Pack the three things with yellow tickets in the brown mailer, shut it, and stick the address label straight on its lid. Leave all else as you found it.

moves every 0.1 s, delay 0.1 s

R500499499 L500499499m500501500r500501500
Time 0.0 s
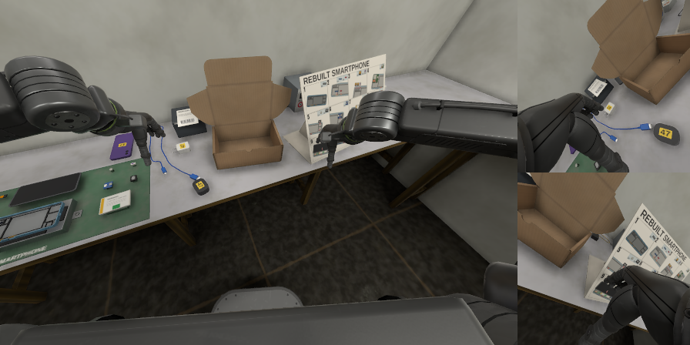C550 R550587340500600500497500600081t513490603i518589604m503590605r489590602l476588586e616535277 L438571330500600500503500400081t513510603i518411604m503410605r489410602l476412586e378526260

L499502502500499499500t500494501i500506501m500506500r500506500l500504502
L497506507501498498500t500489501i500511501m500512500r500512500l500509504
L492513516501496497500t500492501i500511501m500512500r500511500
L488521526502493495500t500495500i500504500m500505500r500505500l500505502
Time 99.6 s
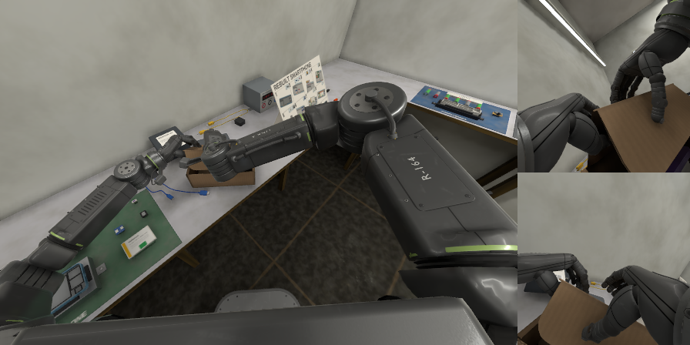C550 R461598354464585539496457590066t513499604i517577606m503578605r489578602l477577591e549544314 L450601361569553549479580443003t510472604i518456604m503458603r489458601l477458592e391598257

R502520494 L501512492517500501500t500487496i499506498
R502519494t499504500 L501512492517500501500t500485495i499508497m501506496r500501500
R501515495t499504500 L501511493514500501500m501507496
R501511496e496506500 L501508495510500501500t500483494i499511495m501510495l500502500
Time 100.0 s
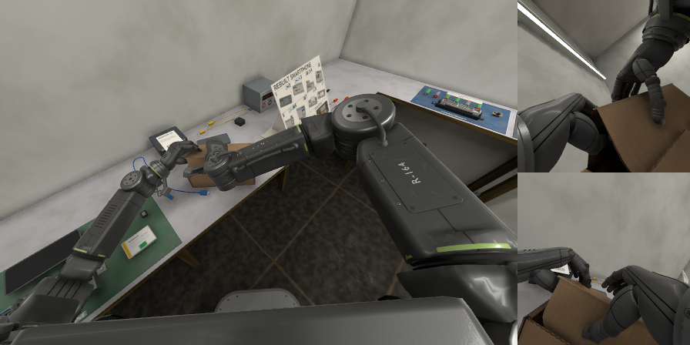C550 R461604352464585539496457590065t513500604i517577606m503578605r489578602l477577591e548549314 L450605359569543558478589459003t511471603i517455605m504457603r489458601l477458592e401609253

R501506497t498504500 Lt500484494r500501500
L501502498
Rt498505501
Li500511496r501502499
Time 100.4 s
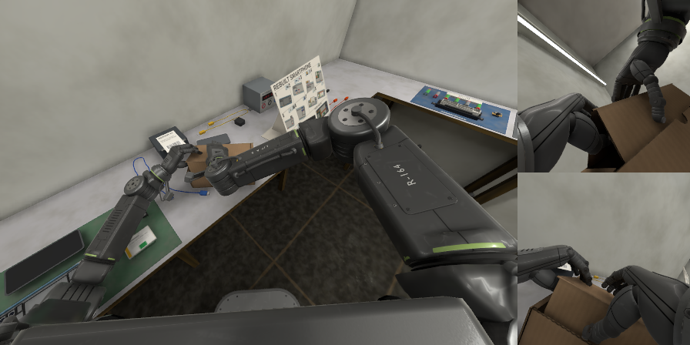C550 R461606351464585539496456590065t513500604i517577606m503578605r489578602l477577591e547550314 L450606358569541560478591464002t510471604i517455605m501458604r489458602l477459592e404611252

hold
hold
R501499499t498499501i500506500m500506500r500506500l500505498
R501499497t498498501 Lt500487496i499508497m502508496r500501500
R501499494t498498500 Lt500495499i500502499m501502499r499500500
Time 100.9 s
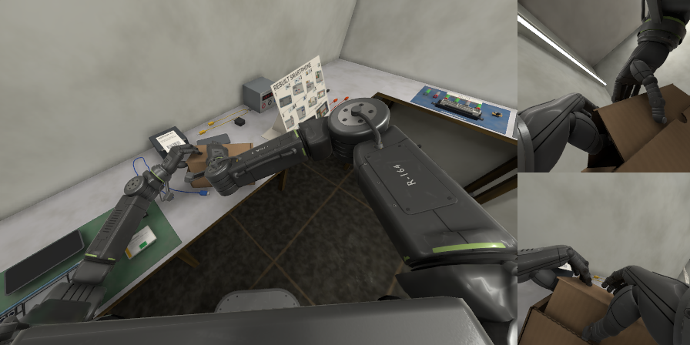C550 R461606351464585539496456590070t512498605i518581606m503581606r489582602l477579590e547550314 L450606358569541560478591464002t510472604i518456605m502458603r490459601l477460592e404611252

R501499491t499498500 L500500499t500500499i500499500m500499500r500499500l500499500
R501499491t501498499 L499501498t500501500i500498500m500498500r500498500l500498500
R502500491 L497501498t500501500i500498500m500498500r500498500l500497500
L491500496t500501500i500498500m500498500r500497500l500497500
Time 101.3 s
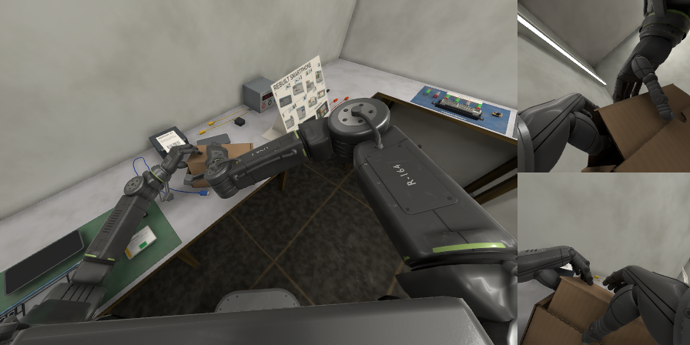C550 R461606349464584540496456590075t512496605i518583606m503583605r489584602l477582589e547550314 L450606358569541560478590463008t511475604i518453605m501455604r490457601l477458591e404611251

R501501495t501499500 L485498494t500503499i500495499m499494499r500495500l500495500
L478495492t501502500i499494500m500492500r500491501l499489500
R501501497 L473490493t502501500i499495500m501493501e492496494
R501504497 L471484494499500501500t502506500i499493500m501492501r500490500l499488500
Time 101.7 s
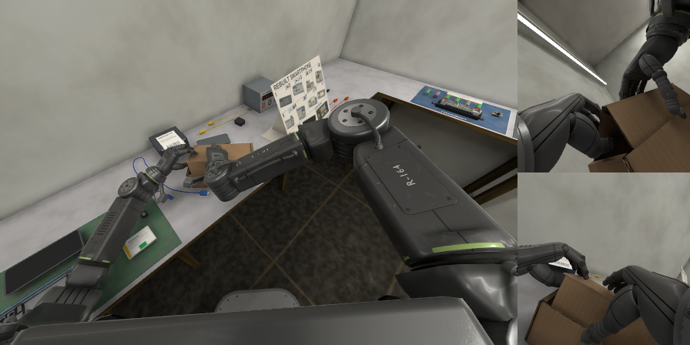C550 R461606348464585539496456590076t513495605i518583606m503583605r489584602l477582589e547550314 L444606356569541560478590463018t511478604i518447605m501448604r489450602l477450592e401610249

R502508497 L471478496496500503500t501505500i500494500m502493501r500492500l500491500
R501511496e498505500 L474473498491500506500t500502500r500494500l501493500
R501514495 L481470500486500508500r500497500
R501516496r500498500 L494473504482499510500l500499500
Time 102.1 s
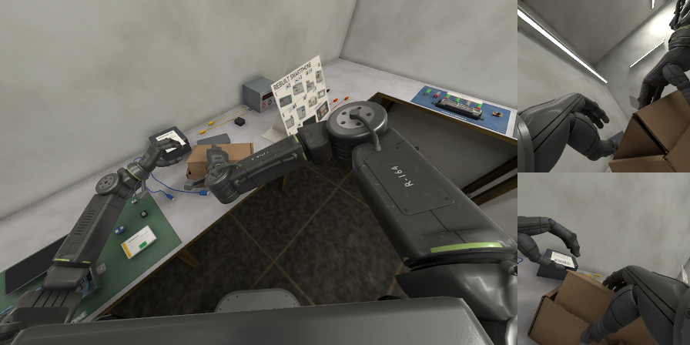C550 R461608347464584540496456590076t513495605i518583606m503585605r489586602l477582589e547552314 L434599355567548557474587458029t512482604i518441605m503441605r489441602l477439592e391601249

R501516497 L508478509480499511500
R502514498 L521485513478499512500
R502512498r500498501 L529490516478498512500
R502510498m500498500 L533492517478498513500
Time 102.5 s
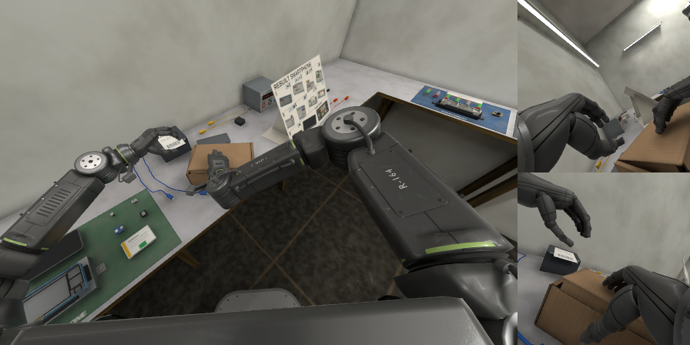C550 R461613346464584540496456590076t513495605i518583606m504585605r490585602l477582589e546555314 L437593358559568543464570439028t512481604i518440605m503440605r489440602l477438592e381581257

R501507498r500498501 L534493518479498513500
Rr500497500 L534493518479499513500
R501502499 L533493518480498512500
R501497499 L528494515484498510500
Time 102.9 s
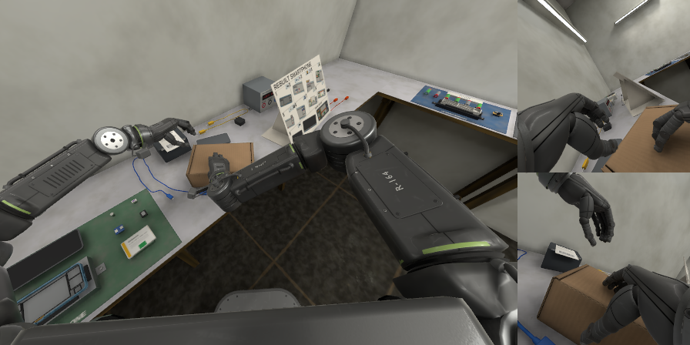C550 R461615346464584540496456590076t513495605i518583606m504585605r490585602l477582589e546556314 L448591364547584525456547424028t512481604i518440605m503440605r489440602l477438592e383570272

R502491499t500502500i500498500m500496501r500495501l500491503e501491501 L521495511488498507500e516488529
R508482500499500499500t500508500i500493500m500491500r500491501 L513497505
R517475500499501498500t500511500i500489500m500488500r500488500 L507497501497500502500
R533474502498502496500t500510500i500491500m500494500r500495500e529474502 L503498499e503500504
